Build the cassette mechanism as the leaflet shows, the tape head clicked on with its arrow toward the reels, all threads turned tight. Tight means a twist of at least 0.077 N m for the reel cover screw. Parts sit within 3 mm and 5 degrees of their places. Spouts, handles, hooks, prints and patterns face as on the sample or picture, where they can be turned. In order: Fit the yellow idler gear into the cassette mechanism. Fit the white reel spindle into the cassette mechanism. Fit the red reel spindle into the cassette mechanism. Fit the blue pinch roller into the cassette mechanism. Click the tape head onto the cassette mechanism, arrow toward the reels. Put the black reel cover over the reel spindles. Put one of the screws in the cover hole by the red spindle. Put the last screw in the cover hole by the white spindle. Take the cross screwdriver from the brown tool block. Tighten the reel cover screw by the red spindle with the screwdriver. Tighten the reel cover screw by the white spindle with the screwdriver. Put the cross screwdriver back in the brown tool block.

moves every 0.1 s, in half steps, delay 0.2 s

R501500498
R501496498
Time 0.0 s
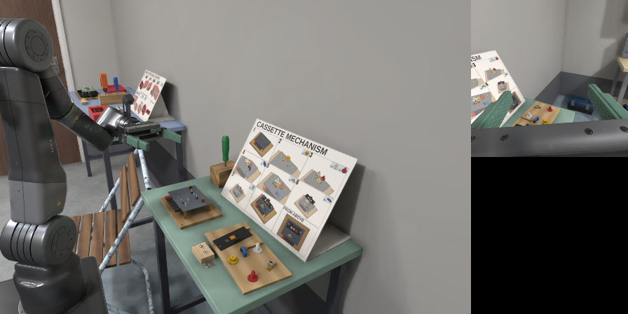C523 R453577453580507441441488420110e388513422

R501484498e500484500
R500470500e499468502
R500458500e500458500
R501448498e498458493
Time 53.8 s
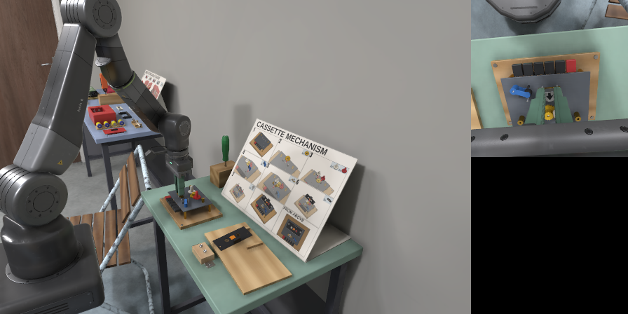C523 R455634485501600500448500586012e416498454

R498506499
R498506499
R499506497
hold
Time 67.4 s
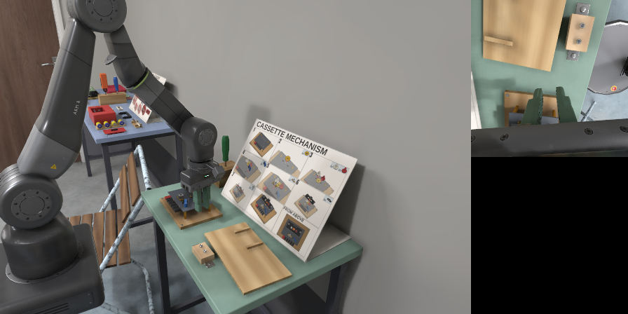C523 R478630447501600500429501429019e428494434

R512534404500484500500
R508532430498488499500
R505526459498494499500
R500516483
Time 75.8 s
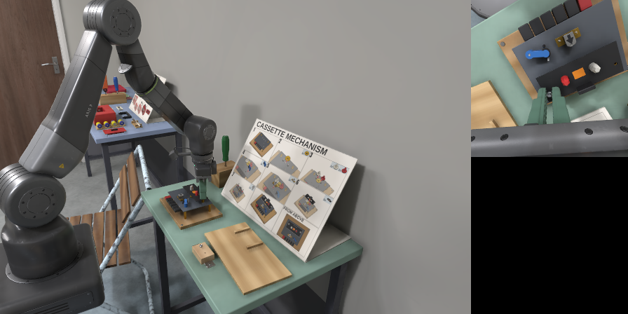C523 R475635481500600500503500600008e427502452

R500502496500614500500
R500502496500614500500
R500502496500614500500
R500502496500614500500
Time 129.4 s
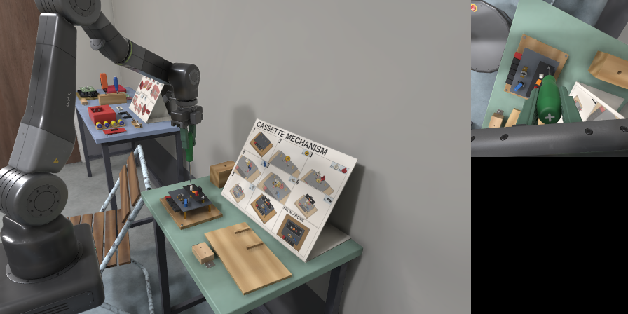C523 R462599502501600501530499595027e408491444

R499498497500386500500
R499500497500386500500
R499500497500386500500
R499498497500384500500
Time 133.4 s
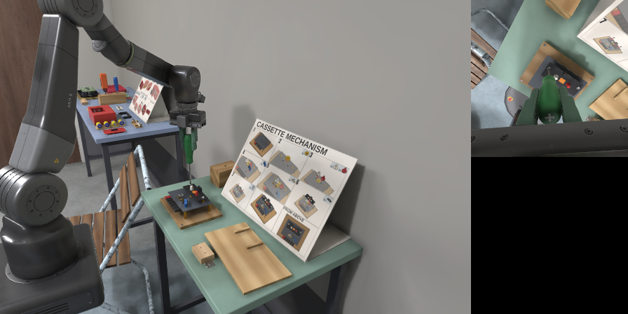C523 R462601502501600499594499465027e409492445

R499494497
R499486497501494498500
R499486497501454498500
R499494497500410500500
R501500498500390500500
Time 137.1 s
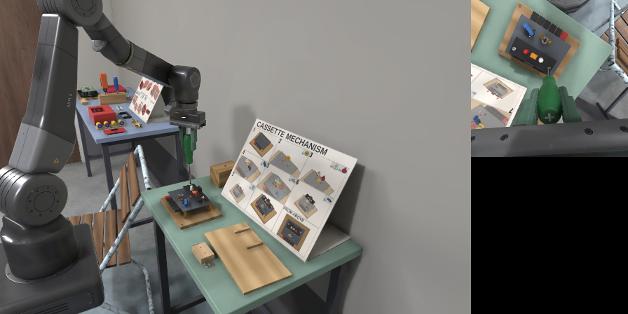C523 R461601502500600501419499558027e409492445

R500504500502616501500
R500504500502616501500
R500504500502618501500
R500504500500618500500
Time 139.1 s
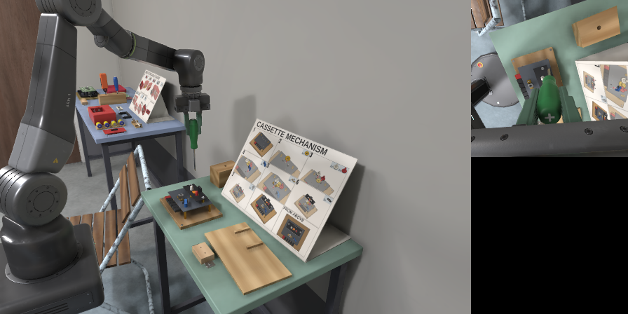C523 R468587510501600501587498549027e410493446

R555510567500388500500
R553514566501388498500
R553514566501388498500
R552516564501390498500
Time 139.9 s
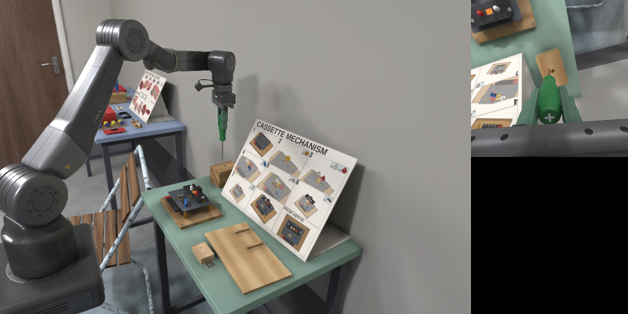C523 R491594538500600501452499588027e428515471

R502502501
hold
R499498497500500500500
hold
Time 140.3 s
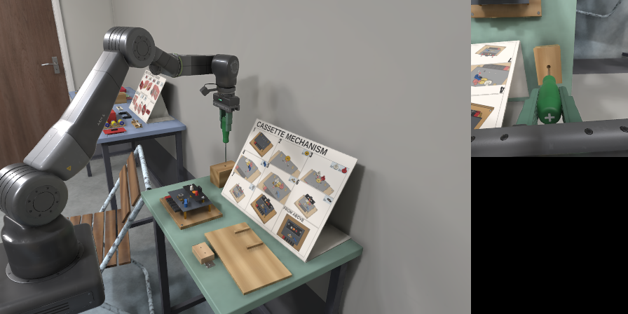C523 R492595540500600502443499582027e429517473

R499504497
R496510499
R496512499
R499512497
R500512496
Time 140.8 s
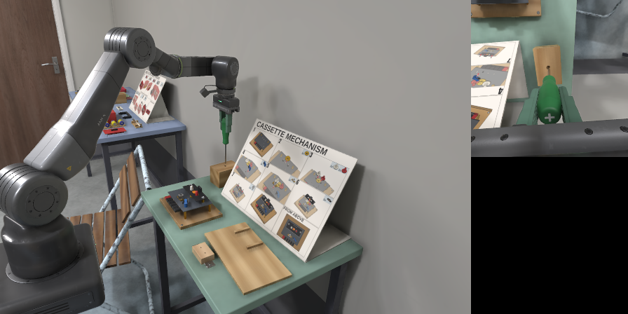C523 R491598540500600501443499582027e429518473

R500512496
R499518497
R499526497
R499540497
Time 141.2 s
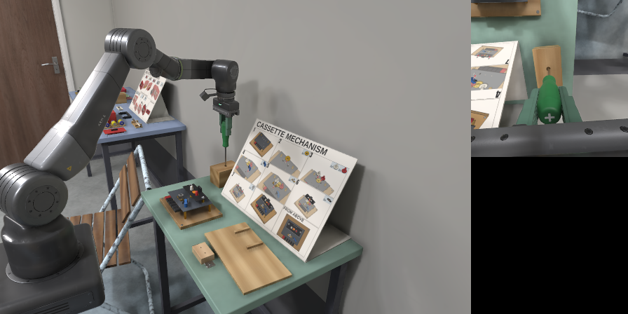C523 R492601540500600501443499582027e430518474

R499546497500500500500
R499544497
R499536497
R499524497
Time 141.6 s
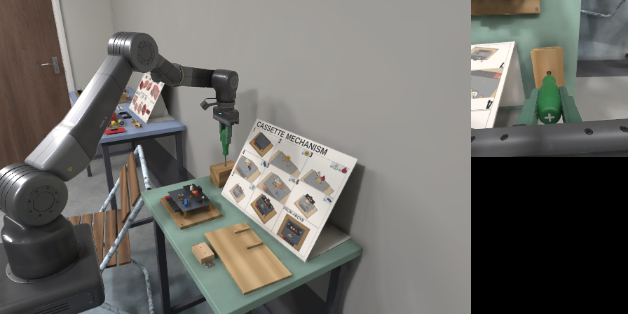C523 R492611540500600501443499582027e431521476

R499516497
hold
hold
hold
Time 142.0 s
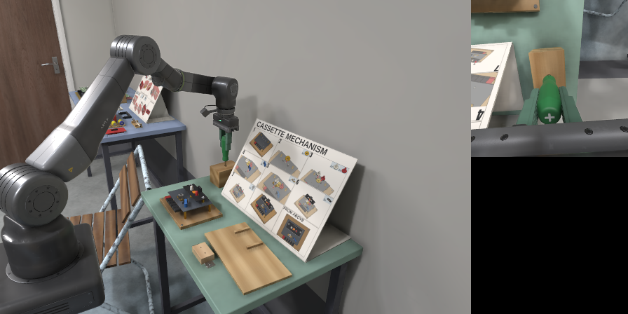C523 R492615540500600501443499582027e432522477

R499500497500500500521
hold
hold
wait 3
R499488497
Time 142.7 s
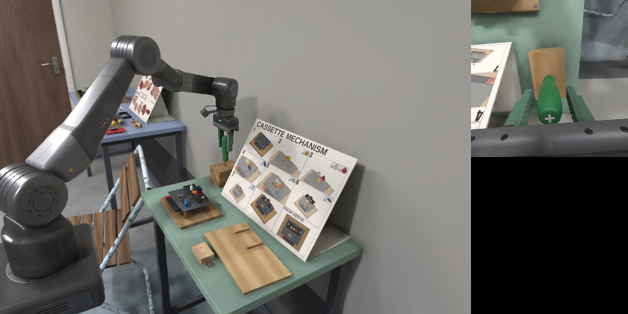C523 R492615540500600501443499582048e432523477

R499470497
R499444497
R499418497
R491410486
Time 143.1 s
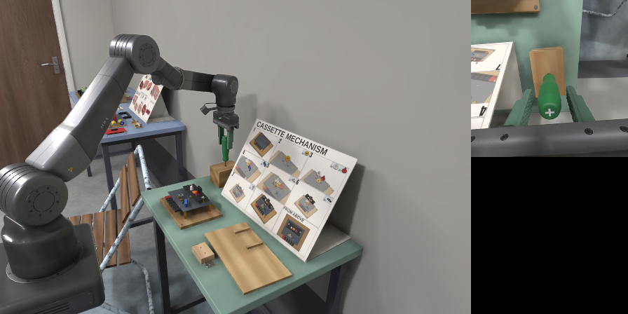C523 R491609540500600501443499582048e431521475

R474420464
R455444441
R443474428
R447494432
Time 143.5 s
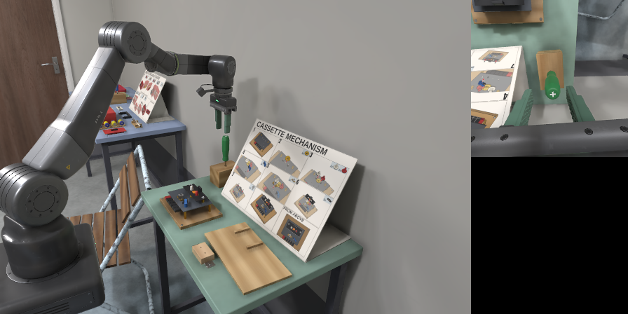C523 R486593533500600501443499582048e425510467

R462498448
R478500470
hold
R497498497
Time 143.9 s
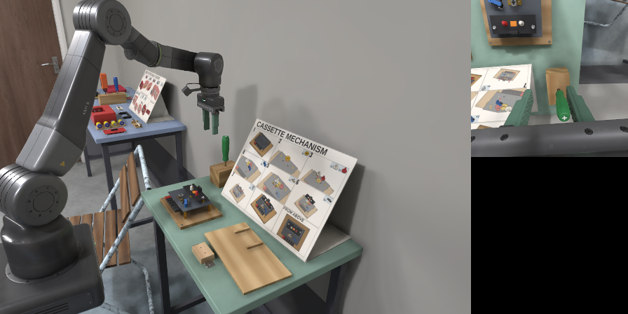C523 R478593522500600501443499582048e418501458

hold
hold
hold
hold
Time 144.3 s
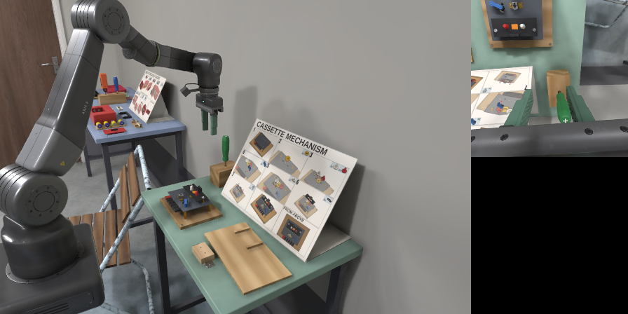C523 R478593522500600501443499582048e418501458

hold
hold
hold
hold
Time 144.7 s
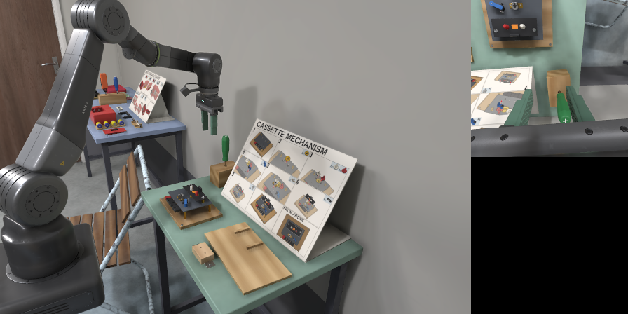C523 R478592522500600501443499582048e418501458

hold
hold
hold
hold
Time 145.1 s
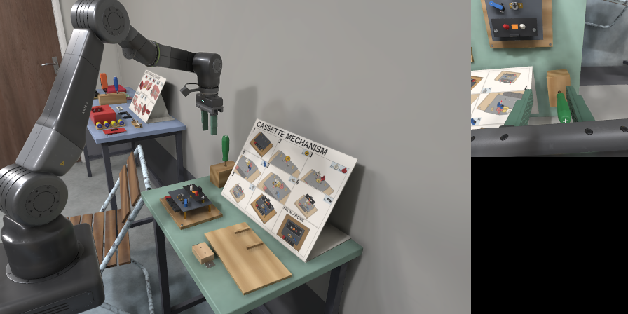C523 R478592522500600501443499582048e418501458

done
